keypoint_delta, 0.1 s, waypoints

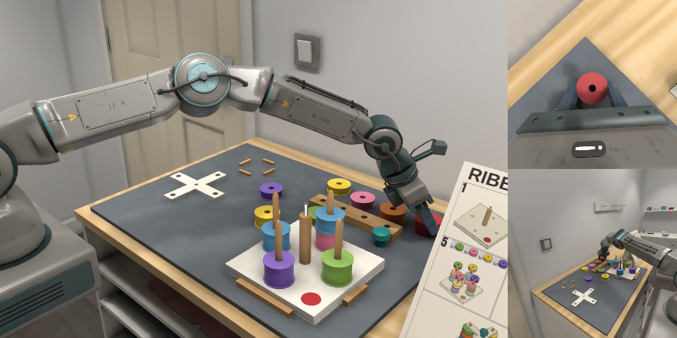R 342 560 904, 50 86 3, 10 -2 -100, 53. Base. Camera 597, -1 43 90, 100 3 0

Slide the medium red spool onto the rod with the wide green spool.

R471450474493500501503500523 B500500500
